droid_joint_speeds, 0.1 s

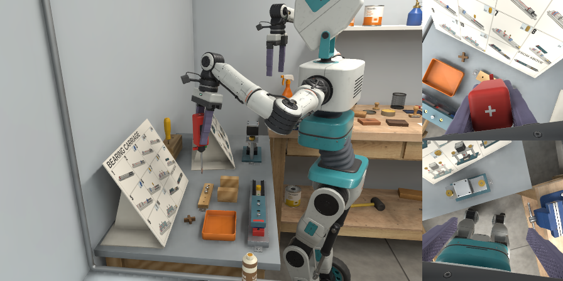R joints 140 20 -92 97 -41 98 -99, 303 -37 387, 0 0 -100, 0 -100 0, 128. L joints 111 96 -84 110 -96 112 -109, 327 550 234, 9 19 -98, 88 -48 -1, 42. Torso joints 384. Base. Camera -289 1432 623, 51 -79 -34, -84 -54 -2

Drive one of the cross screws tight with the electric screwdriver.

[0.00, 0.00, 0.00, 0.00, 0.00, 0.00, 0.00, 0.00, -0.02, 0.74, 0.28, 0.48, 0.09, 0.17, -0.29, 0.75, 0.000, 0.000, 0.000, 0.00]
